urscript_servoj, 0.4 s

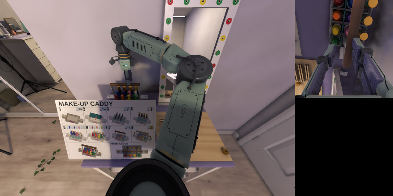R joints 32 113 -84 83 112 -98 137, 762 123 203, 1 0 -100, 99 12 1, 33. Torso joints 601. Base. Camera 238 1 554, 72 0 -69, 1 -100 0
servoj([0.5561, 1.9773, -1.4718, 1.4459, 1.9590, -1.7065, 2.3837])
rq_move(185)
set_torso([0.601])
set_base([0.000, 0.000, 0.0000])

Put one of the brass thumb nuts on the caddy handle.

servoj([0.7885, 1.9123, -1.3828, 1.6794, 1.9317, -1.7057, 2.0870])
